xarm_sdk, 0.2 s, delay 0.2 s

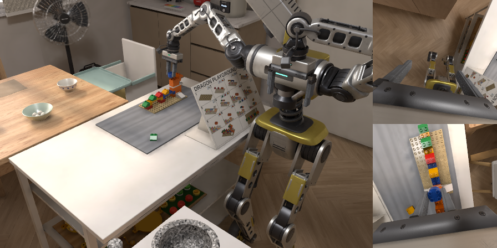R -39 -719 157, 14 0 -99, 0 -100 0, 30. L 308 147 446, 0 0 -100, 0 -100 0, 110. Base. Camera 1195 583 924, -61 -59 -52, -69 72 -1
right.set_servo_cartesian([-38.8, -719.2, 156.6, 179.9, -8.2, 0.2])
right.set_gripper_position(233)
left.set_servo_cartesian([308.4, 146.6, 445.6, 179.9, 0.0, 0.0])
left.set_gripper_position(850)
base.move(0.0, 0.0, 0.0)

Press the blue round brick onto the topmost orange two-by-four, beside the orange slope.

right.set_servo_cartesian([-71.7, -724.3, 142.7, 179.9, -8.2, 0.7])
right.set_gripper_position(0)
left.set_servo_cartesian([308.5, 146.6, 445.6, 180.0, 0.0, 0.0])
base.move(-0.2, 0.0, 0.0)
